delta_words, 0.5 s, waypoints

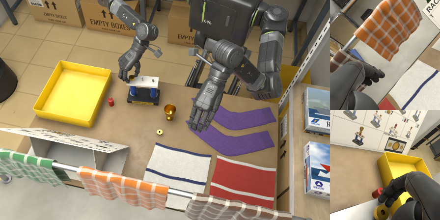R -138 1019 824, 0 100 1, -80 0 -60, 30, tips 15 24 125, 23 69 125, 7 69 125, -10 40 66, -21 39 59. L 126 832 521, 0 100 0, 50 0 87, 96, tips 15 12 123, 21 -106 124, 4 -106 125, -13 -107 122, -28 -104 102. Base. Camera 1173, 1 84 54, 100 -1 0

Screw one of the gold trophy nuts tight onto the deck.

R right 0 ccw 41 open 1t500500500i500500500m500500500r500500500l500500501 L near 1 tipaway 0 B500500500
